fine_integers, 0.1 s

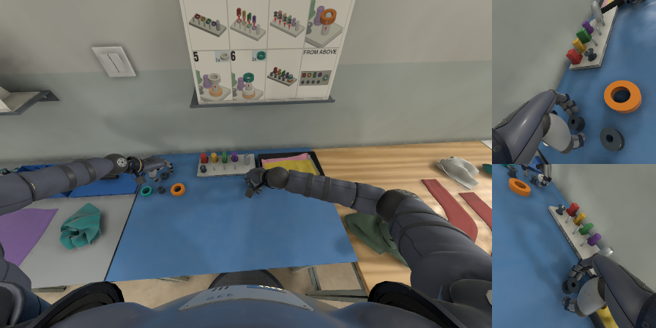R 494 -33 19, 0 0 -100, 83 56 0, 41, tips 15 19 124, 24 74 126, 6 75 125, -10 40 66, -21 39 59. L 556 384 18, 5 5 -100, -79 61 -1, 41, tips 15 -19 124, 24 -76 125, 7 -75 125, -10 -40 66, -21 -39 60. Base. Head 0 52. Camera 125 0 657, 62 0 -79, 0 -100 0
49406,-3346,1933,14721,27709,42,4069,1483,1888,12437,2359,7443,12579,636,7472,12533,-961,4038,6552,-2121,3881,5947,55574,38356,1840,-13518,27602,363,4138,1483,-1868,12399,2371,-7553,12506,666,-7461,12512,-979,-4036,6588,-2136,-3903,5971,0,0,0,-4,9073

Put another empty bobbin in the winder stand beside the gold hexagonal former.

49377,-3342,1963,14719,27709,43,2992,1481,2449,12437,2360,6770,12581,637,7018,12534,-964,4038,6566,-2083,3882,5891,55583,38363,1859,-13521,27598,361,3242,1546,-2330,12400,2371,-7158,12506,667,-7006,12513,-981,-4037,6569,-2118,-3905,5946,13,0,-1,7,9073
